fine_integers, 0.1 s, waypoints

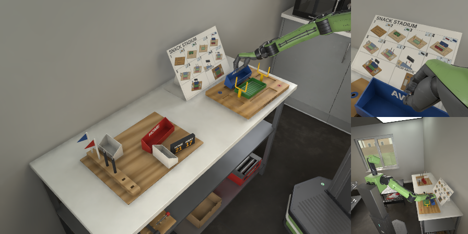R 401 -660 967, 46 2 -89, 51 -82 25, 0, tips 15 41 124, 21 53 125, 4 51 125, -12 48 122. Base. Camera 1278 632 1917, -27 -71 -65, -93 36 0
40146,-65990,96666,27989,8812,6954,0,1529,4069,12353,2126,5312,12549,382,5118,12480,-1190,4828,12153,0,0,0

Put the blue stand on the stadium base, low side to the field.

40180,-65907,95955,28019,8799,7018,0,1642,7774,10156,1849,2630,11055,518,4343,12071,-1075,4149,11822,8,0,4
